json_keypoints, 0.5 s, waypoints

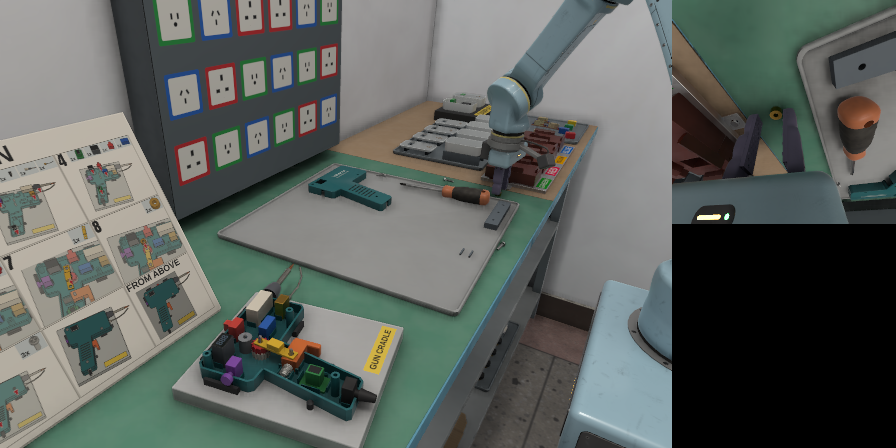R 418 -293 21, 0 0 -100, 11 99 0, 26. Base. Camera 200 674 414, 48 -75 -46, -84 -55 1
{"arm": {"points": [418.3, -293.5, 140.5, 415.5, -316.0, 20.5, 420.3, -270.7, 20.6]}, "base": [0.0, 0.0, 0.000]}

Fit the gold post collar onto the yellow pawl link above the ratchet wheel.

{"arm": {"points": [418.3, -295.4, 134.1, 415.7, -318.1, 14.1, 420.4, -272.7, 14.1]}}
